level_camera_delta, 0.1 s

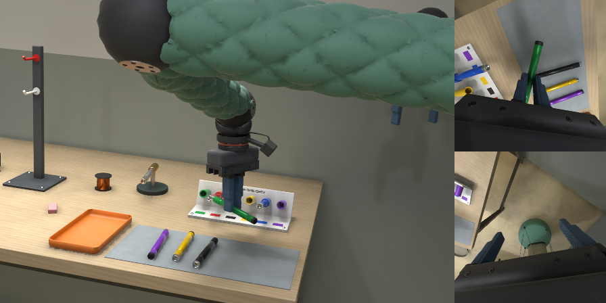R 457 237 1316, 0 100 0, 88 0 48, 110. L 42 419 1144, 6 100 -6, -72 0 -70, 13. Camera 509, 2 26 97, 100 -7 0

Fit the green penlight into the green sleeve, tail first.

R500500500500500500500 L488497513501468503487
